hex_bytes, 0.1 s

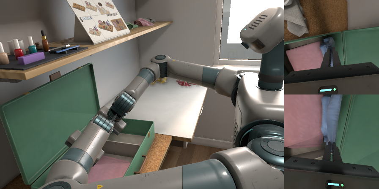R -251 559 861, -61 77 20, -73 -64 24, 7. L -315 559 669, -60 77 20, -73 -63 25, 8. Base. Camera 738, -2 38 93, 100 7 0

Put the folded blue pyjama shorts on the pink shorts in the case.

80278C7E782E805802F5A7FD7897E98377FB7FDF76800800800
